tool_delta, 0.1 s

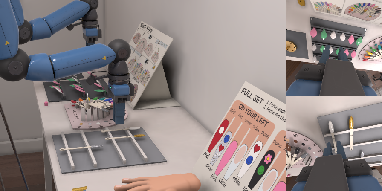R -71 543 1442, 0 100 0, 27 0 -96, 20. L -215 460 1962, 1 100 0, 27 0 -96, 31. Base. Camera 594, 0 31 95, 100 -1 0

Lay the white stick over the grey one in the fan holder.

R500500507 L500500500 B500500500
